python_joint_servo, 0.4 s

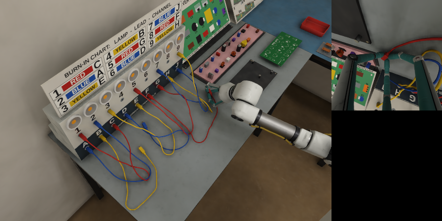R joints -9 28 -1 111 0 -65 -48, 532 -486 13, 60 -31 -73, 47 88 1, 11, tips 0 -15 199, 6 7 196, -10 6 198. Torso joints 452. Base. Camera 266 264 957, 32 -48 -82, -82 -57 1
arm.servo_j([-0.159, 0.491, -0.011, 1.936, 0.008, -1.138, -0.831])
arm.gripper.move(0.011)
arm.move_thumb(0.000, -0.015, 0.199)
arm.move_index(0.006, 0.007, 0.196)
arm.move_middle(-0.010, 0.006, 0.198)
torso.move(0.452)
base.move(0.000, 0.000, 0.000)

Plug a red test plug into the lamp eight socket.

arm.servo_j([-0.159, 0.491, -0.012, 1.932, 0.007, -1.134, -0.831])
arm.gripper.move(0.013)
arm.move_thumb(0.000, 0.012, 0.188)
arm.move_index(-0.010, -0.012, 0.188)
arm.move_middle(0.014, -0.013, 0.185)
